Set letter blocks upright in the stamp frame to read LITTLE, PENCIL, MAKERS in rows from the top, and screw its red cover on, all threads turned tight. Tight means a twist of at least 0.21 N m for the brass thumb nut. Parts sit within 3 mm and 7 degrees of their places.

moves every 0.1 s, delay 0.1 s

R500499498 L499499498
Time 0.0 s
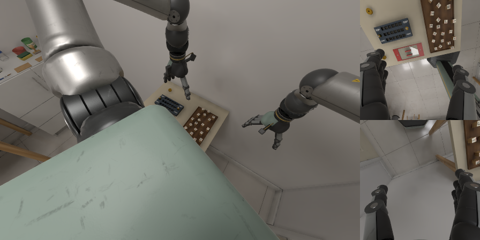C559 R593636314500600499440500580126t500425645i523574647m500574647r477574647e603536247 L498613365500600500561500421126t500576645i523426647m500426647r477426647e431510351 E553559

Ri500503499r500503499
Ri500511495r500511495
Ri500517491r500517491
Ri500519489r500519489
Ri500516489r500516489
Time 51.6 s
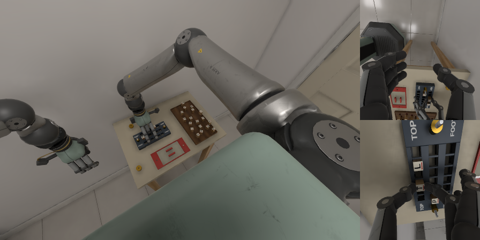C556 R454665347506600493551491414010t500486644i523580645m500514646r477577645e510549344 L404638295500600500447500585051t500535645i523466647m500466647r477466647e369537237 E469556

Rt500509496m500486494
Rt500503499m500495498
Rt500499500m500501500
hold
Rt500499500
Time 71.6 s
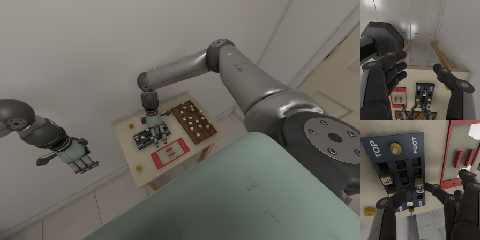C556 R467662337498597474552479417010t500484644i523578644m500512646r477578645e534559352 L404638295500600500447500585051t500535645i523466647m500466647r477466647e369537237 E469556

R501501501
R502500502
R502500502
R501500500501500500500
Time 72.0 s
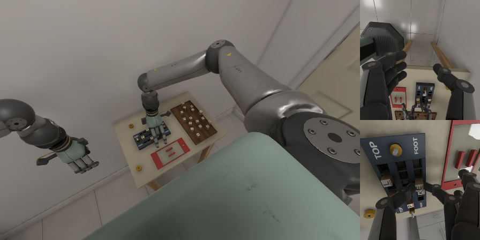C556 R467663338498597474552479417010t500484644i523578644m500512646r477578645e534559352 L404638295500600500447500585051t500535645i523466647m500466647r477466647e369537237 E469556

R500500497507500498500
R500500495513500497500
R500500494514500498500
R500500494512500498500e486494498
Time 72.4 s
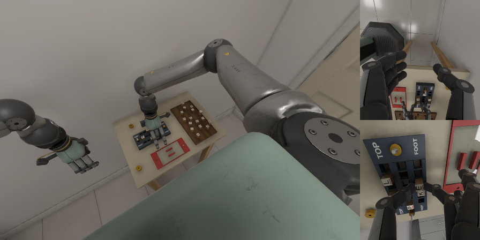C556 R467663337501599484551485415010t500484644i523578644m500512646r477578645e532558351 L404638295500600500447500585051t500535645i523466647m500466647r477466647e369537237 E469556

R500501496507500498500
R500501498
R500502499
R501504499501500499500
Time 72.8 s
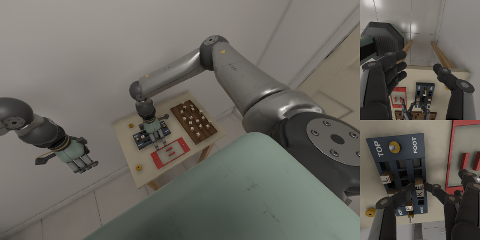C555 R467663336503600495551494414010t500484644i523578644m500512646r477578645e528556351 L404637295500600500447500585051t500535645i523466647m500466647r477466647e369536237 E469556

R501503499
hold
hold
hold
Rt500509497m500486495
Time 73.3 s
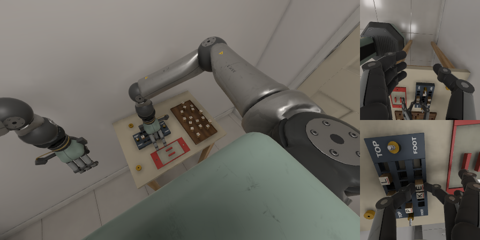C555 R467664336504600496551494414010t500484644i523578644m500512646r477578645e527557350 L404637295500600500447500585051t500535645i523466647m500466647r477466647e369536237 E469556

Rt500503499m500495498
Rt500499500m500500499
Rm500501500
Rt500499500
